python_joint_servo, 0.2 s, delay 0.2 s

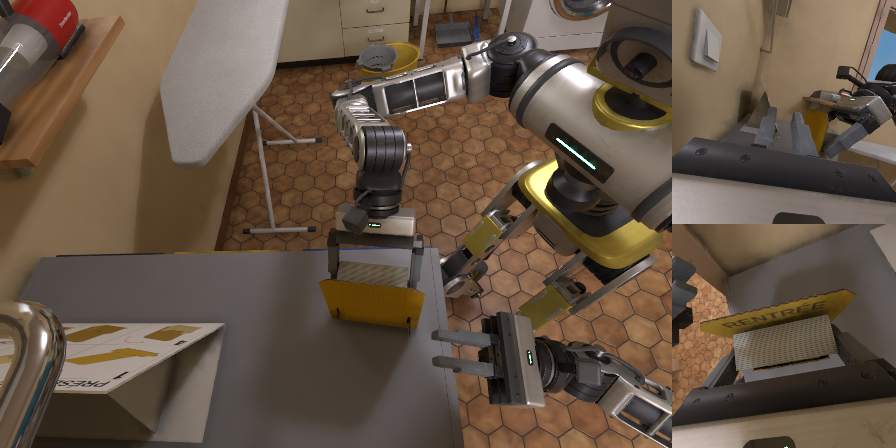R joints 77 27 -58 107 -108 83 20, 475 4 1023, 36 50 -79, 81 -59 0, 110. L joints 40 69 -63 136 -65 -38 -55, 448 140 1062, 80 -50 34, -54 -84 3, 22. Torso joints 351. Base. Camera 572 202 1552, -15 -52 -84, -89 45 -11
right.servo_j([1.342, 0.469, -1.006, 1.872, -1.877, 1.441, 0.341])
right.gripper.move(0.110)
left.servo_j([0.694, 1.197, -1.105, 2.365, -1.127, -0.666, -0.968])
left.gripper.move(0.022)
torso.move(0.351)
base.move(0.000, 0.000, 0.000)

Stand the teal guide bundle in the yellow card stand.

right.servo_j([1.429, 0.539, -0.911, 1.933, -1.737, 1.547, 0.365])
left.servo_j([0.694, 1.197, -1.105, 2.366, -1.125, -0.666, -0.969])
